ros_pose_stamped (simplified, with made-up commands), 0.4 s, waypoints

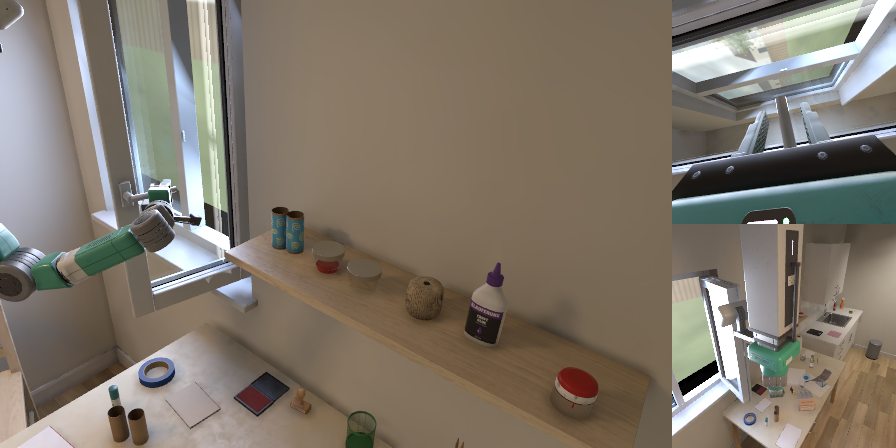R 463 -238 88, 67 74 -1, -1 -1 -100, 45. Base. Camera -181 -1287 606, 71 53 -45, 62 -78 5
pose: {position: {x: 0.4632, y: -0.2376, z: 0.0876}, orientation: {x: -0.663, y: 0.255, z: -0.251, w: 0.658}}
gripper: {position: 0.0448}
base: {forward: 0.0000, left: 0.0000, turn_left: 0.000}

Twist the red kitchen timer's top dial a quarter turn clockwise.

pose: {position: {x: 0.4319, y: -0.3015, z: 0.1160}, orientation: {x: -0.768, y: 0.333, z: -0.297, w: 0.460}}
gripper: {position: 0.0700}
